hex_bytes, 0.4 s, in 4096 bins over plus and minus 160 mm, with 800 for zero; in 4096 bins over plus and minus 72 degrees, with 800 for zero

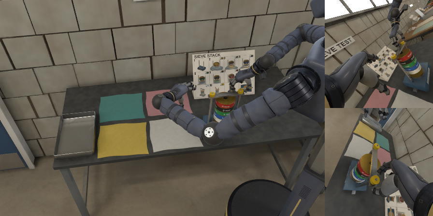R 399 1040 1226, 0 100 1, -97 0 23, 49, tips 15 16 124, 21 81 125, 6 78 126, -10 41 66, -22 39 59. L 103 997 1122, 38 82 43, -54 57 -61, 96, tips 15 12 123, 21 -106 124, 4 -106 125, -13 -107 122, -28 -104 102. Base. Camera 1324, -2 69 72, 100 3 0

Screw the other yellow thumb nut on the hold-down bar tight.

8017FC7F67F77FD69D8768008008007FC7E07F38008008008008008008008008008008008008008008000008008008008008008008008008008008008008008008008028007FF
